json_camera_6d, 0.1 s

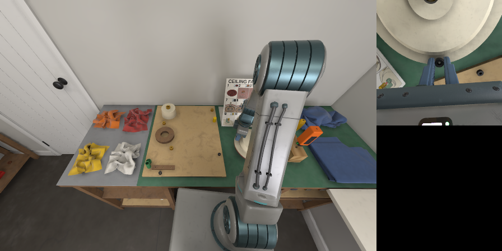R 277 64 775, 0 64 77, -35 72 -60, 16. Base. Camera 716, 0 -64 -77
{"arm": {"position": [0.277, 0.064, 0.775], "rotation": [0.939, 0.264, -0.222, -0.345, 0.721, -0.601], "gripper": 0.016}, "base": [0.000, 0.000, 0.000]}

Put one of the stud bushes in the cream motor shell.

{"arm": {"position": [0.277, 0.065, 0.776], "rotation": [0.938, 0.265, -0.221, -0.345, 0.721, -0.600], "gripper": 0.012}, "base": [0.000, 0.000, 0.000]}
